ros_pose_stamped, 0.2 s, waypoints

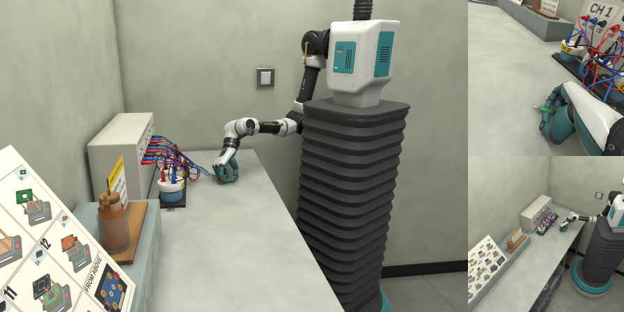R 452 -174 -4, -4 39 -92, 99 11 0, 0, tips 17 36 105, 19 55 107, 6 43 69, -10 40 61, -21 40 55. Base. Camera 1144 777 512, -56 -76 -33, -80 60 0
pose: {position: {x: 0.4519, y: -0.1744, z: -0.0045}, orientation: {x: -0.655, y: -0.729, z: -0.135, w: 0.149}}
gripper: {position: 0.0000}
thumb: {thumb_x: 0.0167, thumb_y: 0.0357, thumb_z: 0.1052}
index: {index_x: 0.0192, index_y: 0.0551, index_z: 0.1068}
middle: {middle_x: 0.0062, middle_y: 0.0434, middle_z: 0.0692}
ring: {ring_x: -0.0096, ring_y: 0.0404, ring_z: 0.0610}
little: {little_x: -0.0207, little_y: 0.0397, little_z: 0.0553}
base: {forward: 0.0000, left: 0.0000, turn_left: 0.000}

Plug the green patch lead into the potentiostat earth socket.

pose: {position: {x: 0.4513, y: -0.1747, z: 0.0003}, orientation: {x: -0.658, y: -0.726, z: -0.135, w: 0.149}}
thumb: {thumb_x: 0.0217, thumb_y: 0.0586, thumb_z: 0.0903}
index: {index_x: 0.0236, index_y: 0.0340, index_z: 0.0922}
middle: {middle_x: 0.0063, middle_y: 0.0434, middle_z: 0.0648}
ring: {ring_x: -0.0096, ring_y: 0.0413, ring_z: 0.0571}
little: {little_x: -0.0210, little_y: 0.0404, little_z: 0.0524}
base: {forward: 0.0001, left: 0.0001, turn_left: 0.000}
